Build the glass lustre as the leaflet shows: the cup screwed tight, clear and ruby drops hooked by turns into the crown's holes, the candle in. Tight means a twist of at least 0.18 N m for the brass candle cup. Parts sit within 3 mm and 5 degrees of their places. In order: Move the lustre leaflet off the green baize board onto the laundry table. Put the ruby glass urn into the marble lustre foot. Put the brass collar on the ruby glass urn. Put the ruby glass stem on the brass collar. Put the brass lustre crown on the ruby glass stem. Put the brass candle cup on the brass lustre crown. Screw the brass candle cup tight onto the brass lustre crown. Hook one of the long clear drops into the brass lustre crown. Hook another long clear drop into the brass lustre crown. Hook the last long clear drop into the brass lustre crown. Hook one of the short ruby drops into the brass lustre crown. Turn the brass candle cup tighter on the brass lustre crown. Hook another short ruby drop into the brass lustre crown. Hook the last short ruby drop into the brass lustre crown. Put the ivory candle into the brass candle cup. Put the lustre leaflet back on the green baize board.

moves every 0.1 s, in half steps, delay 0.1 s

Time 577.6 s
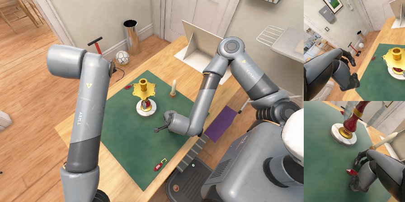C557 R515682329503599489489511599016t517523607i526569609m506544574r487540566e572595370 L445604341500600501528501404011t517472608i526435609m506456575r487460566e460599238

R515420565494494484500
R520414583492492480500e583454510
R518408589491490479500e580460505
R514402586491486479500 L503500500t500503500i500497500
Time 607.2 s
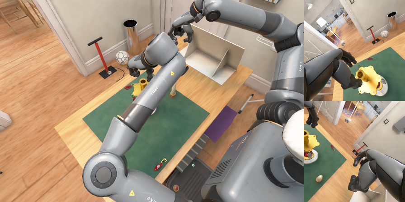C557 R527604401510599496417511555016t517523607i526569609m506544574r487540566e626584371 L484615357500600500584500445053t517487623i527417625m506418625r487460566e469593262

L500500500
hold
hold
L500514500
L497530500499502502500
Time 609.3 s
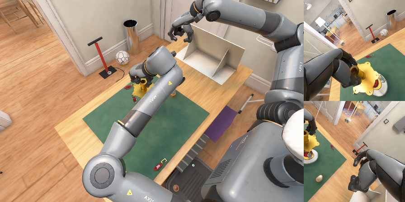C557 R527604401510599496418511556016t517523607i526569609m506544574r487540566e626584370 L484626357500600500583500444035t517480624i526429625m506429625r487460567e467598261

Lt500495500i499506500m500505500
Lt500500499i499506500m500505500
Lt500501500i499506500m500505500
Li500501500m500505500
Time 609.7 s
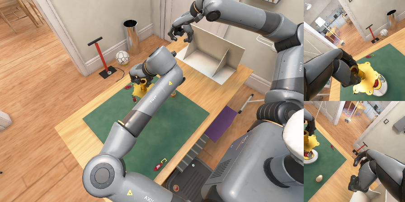C557 R527604401510599496418511556016t517523607i526569609m506544574r487540566e626584370 L484626357500600500583500444027t517479624i525435625m506435625r487460567e467598261

Li500500499m500505500
Lt500492499i500506499m500502499
Lt501481496i499512497m500506497r500500497
Lt502476494i499514496m500509495
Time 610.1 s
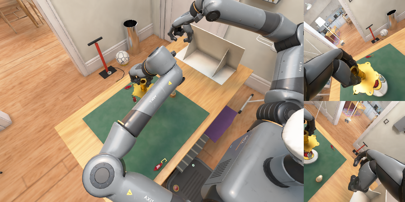C557 R527604401510599496418511556016t517523607i526569609m506544574r487540566e626584370 L483626357500600500583500444025t517478624i525437625m506438625r487460567e467598261

Lt502478494r500500497
Lt502477494i499515495m500511496r500500497
Lm500510496r500500497
Lr500500497
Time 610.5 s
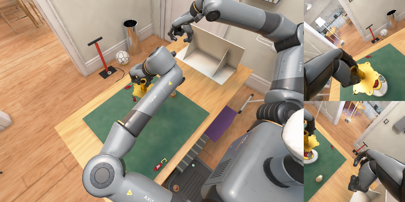C557 R527604401510599496418511556016t517523607i526569609m506544574r487540566e626584370 L484626357500600500583500444023t516477624i525437625m506438624r487460562e467598261

hold
L501496498499498502500t503477494r500499497
L501492498500498503500e505488503
L501488498502500504500t503476493i499515495m500511495r500499498
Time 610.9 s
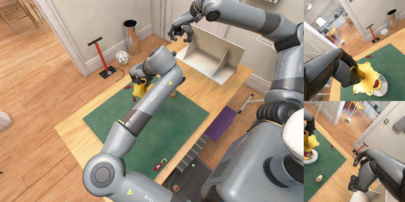C557 R527604401510599496418511556016t517523607i526569609m506544574r487540566e626584370 L484626357499600499583501445023t516477624i525437625m506438625r487459559e467598261

L501484498504500505500t503473492i499517495m500512495r500499498
L501480498t504470491i499518494m500513494
L501474498t504468489i498519493m500514493r500499499
L501472498
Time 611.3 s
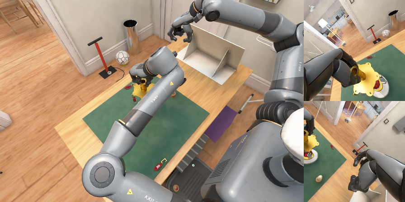C557 R527604401510599496418511556016t517523607i526569609m506544574r487540566e626584370 L483626357497600501584503445023t516477624i525438626m506439625r487458557e467597261

L502472497502502501500
L501476496
L497470493502504501500
L493472493500508500500
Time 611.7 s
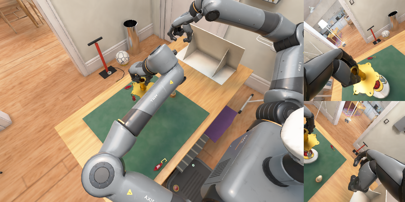C557 R527604401510599496418511555016t517523607i526569609m506544574r487540566e626584371 L483623357496600501583504444023t516477624i525437626m506439625r486457556e467596261

L487480491500512500500
L481488489500514500500
L477486488502518501500
L470484486502522501500
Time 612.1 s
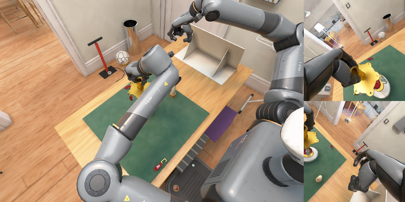C557 R527604401510599496418511555016t517523607i526569609m506544574r487540566e626584370 L479622356496600501577504436023t516477624i525437626m506439625r486457556e465597257

L466484483500526500500
L461484482501528498500
L457484481501530498500e485510452
L455486480500534500500e488506455
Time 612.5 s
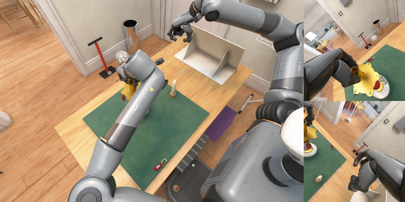C557 R527604401510599496418511555016t517523607i526569609m506544574r487540566e626584370 L470622353497600502563504422023t516477624i525437626m506439625r486457556e462599249

L453484479500536500500e490508456
L451484480502536501500e492508460
L451484480502536501500e494508467
L451484480500536500500e496508478
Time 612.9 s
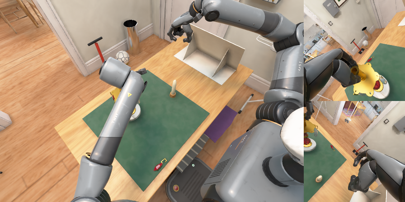C557 R527604401510599496418511555016t517523607i526569609m506544574r487540566e626584371 L459622350498600503540504408023t516477624i525437626m506439625r486457556e459602240

L452484481500536500500e498506479
L457482481500534500500e499504487
L460482481500532500500e500506493
L463482483502528501500e500504500
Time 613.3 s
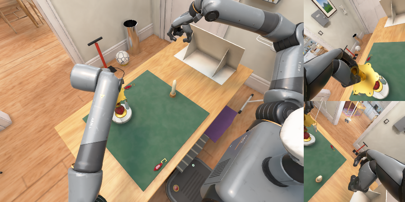C557 R527604401510599496418511556016t517523607i526569609m506544574r487540566e626584370 L448622346499600503514503401023t516477624i525437626m506439625r486457556e459604235

L467484484500526500500e501502506
L473484486500524500500e501498513
L477484488500520500500e502496511
L483486490499516502500
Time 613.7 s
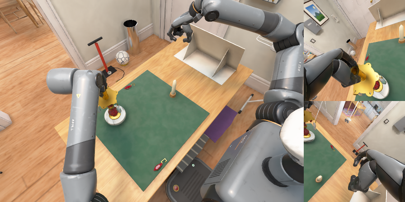C557 R527604401510599496418511555016t517523607i526569609m506544574r487540566e626584370 L440622344500600503495503400023t516477624i525437626m506439625r486457556e458605236

L487486491499512502500
L493488493500508500500
L497488493502506501500
L501490496
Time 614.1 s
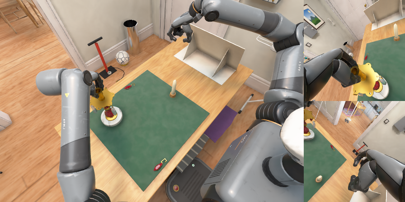C557 R527604401510599496418511555016t517523607i526569609m506544574r487540566e626584371 L436623343501600503487503401023t516477624i525437626m506439625r486457556e458606238

hold
L505486496
hold
hold
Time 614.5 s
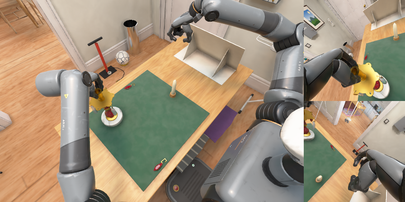C557 R527604401510599496418511556016t517523607i526569609m506544574r487540566e626584371 L436623342500600503486504401023t516477624i525437626m506439625r486457556e458606238

hold
hold
hold
L508482496
L509480494
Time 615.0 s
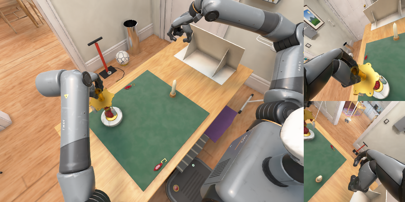C557 R527604401510599496418511556016t517523607i526569609m506544574r487540566e626584371 L436623342500600503486504401023t516477624i525437626m506439625r486457556e458606238

L509480494
hold
hold
hold
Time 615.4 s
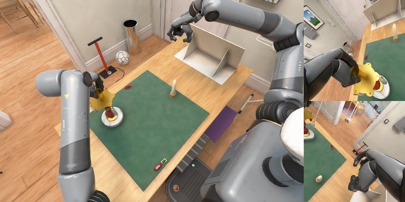C557 R527604401510599496418511556016t517523607i526569609m506544574r487540566e626584371 L437623342500600504486504401023t516477624i525437626m506439625r486457556e458606237

hold
hold
hold
hold
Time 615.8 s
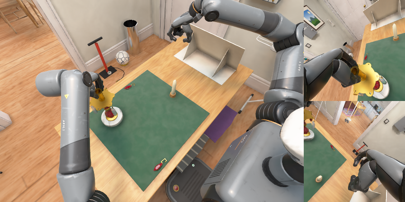C557 R527604401510599496418511555016t517523607i526569609m506544574r487540566e626584371 L437623342500600504486504401023t516477624i525437626m506439625r486457556e458606237

hold
L505486496
L505490496
L505492496
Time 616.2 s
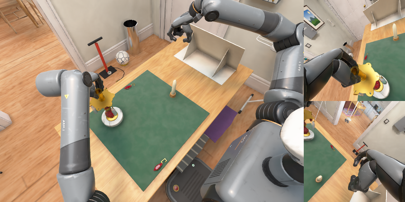C557 R527604401510599496418511555016t517523607i526569609m506544574r487540566e626584371 L437623342500600504486504401023t516477624i525437626m506439625r486457556e458606237

L505494496
L505494496
L505492496
L505488496497500500500
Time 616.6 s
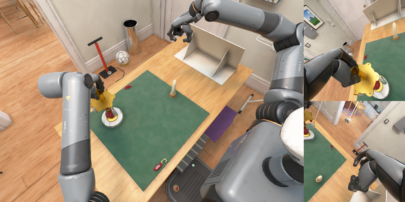C557 R527604401510599496418511556016t517523607i526569609m506544574r487540566e626584371 L437625342500600504486504401023t516477624i525437626m506439625r486457556e458607237

L507488497
hold
L507488497
hold
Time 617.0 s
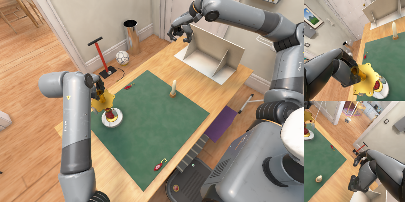C557 R527604401510599496418511556016t517523607i526569609m506544574r487540566e626584371 L437625342500600502486502401023t516477624i525437626m506439625r486457556e458607237

hold
hold
L504490498497502500500
L504492498
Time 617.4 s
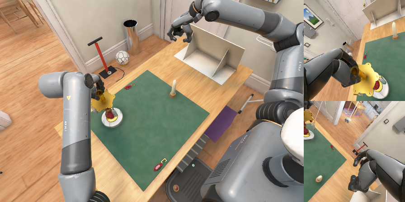C557 R527604401510599496418511555016t517523607i526569609m506544574r487540566e626584371 L437626342500600502486502401023t516477624i525437626m506439625r486457556e458607237

L506494499496500502500
L506496499
L506496499497500500500
L504508498t502476493i499514495m500511495
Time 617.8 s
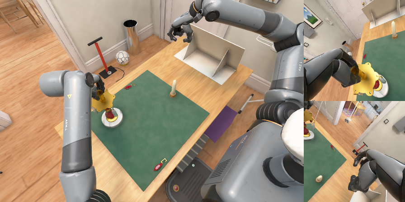C557 R527604401510599496418511555016t517523607i526569609m506544574r487540566e626584371 L437626342500600501486501401023t516477624i525438626m506439625r486457556e458607238

Lt501492499i500505499m500504499
Lt501500500i500499500m500499500
Lt501500500i500498500m500498500
Lt501500500i500498500m500498500
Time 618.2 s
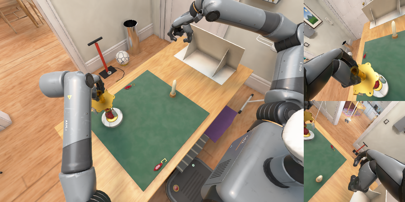C557 R527604401510599496417511555016t517523607i526569609m506544574r487540566e626584371 L437626342499600501486501401026t516480624i525437626m506437625r486457556e458607238

Lt500501500i500497500m500498500
Lt500503500i501493500m500493500r500501502
Lt501507499i501487499m500487499r500501505
Lt501511499i501485499m500484500r500501505
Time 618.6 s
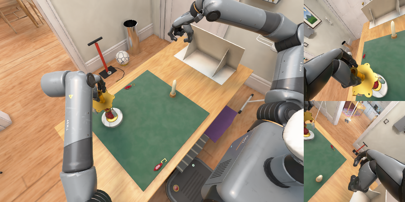C557 R527604401510599496418511556016t517523607i526569609m506544574r487540566e626584371 L437626342500600500486500401034t516482624i525432626m506432625r487458558e458607238

Li501487499m500487500r500501506
Lt500503500i501493500m500493500r500501505
Lr500501504
hold
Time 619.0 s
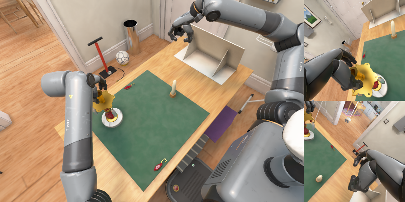C557 R527604401510599496418511556016t517523607i526569609m506544574r487540566e626584370 L437627342500600500486500401058t517491623i527417625m506417625r487460565e458607238

Lt500499500r500500501
Lr500500501
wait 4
L497502500
L496504502
hold
L499500502
